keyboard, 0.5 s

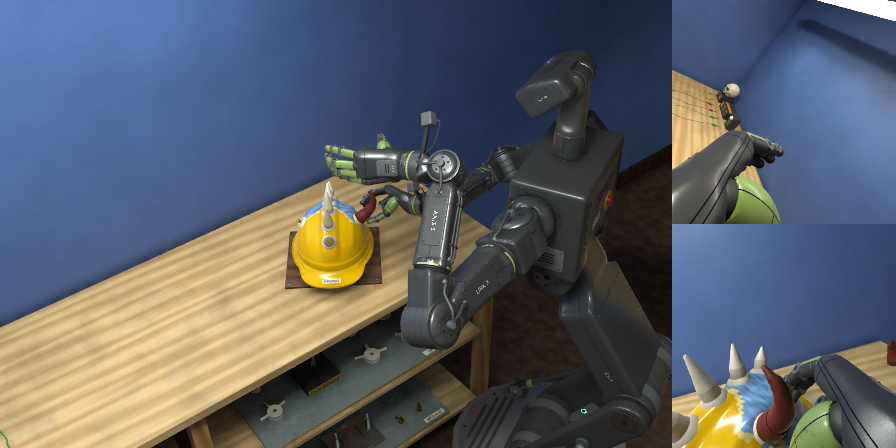R -12 1262 1684, -85 52 -5, -19 -21 96, 48, tips 15 15 124, 23 78 125, 6 78 125, -10 41 64, -22 40 58. L -28 835 1348, -40 16 90, 91 3 40, 96, tips 15 12 123, 21 -106 124, 4 -106 125, -13 -107 122, -28 -104 102. Base. Camera 1422, -5 61 79, 100 8 0

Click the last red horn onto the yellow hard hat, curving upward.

R> d27 w8 x1 ring 0 -1 2 little 0 -1 2
